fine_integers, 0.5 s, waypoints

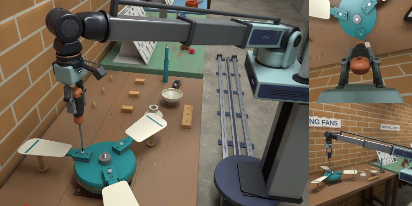R 752 685 1160, 0 0 -100, 24 97 0, 34. Base. Camera 449 1321 1601, 11 -83 -54, -99 -14 2
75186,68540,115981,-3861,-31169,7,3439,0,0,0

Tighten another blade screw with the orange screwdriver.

75519,68268,116048,15063,-27565,2,2522,-1,-21,0
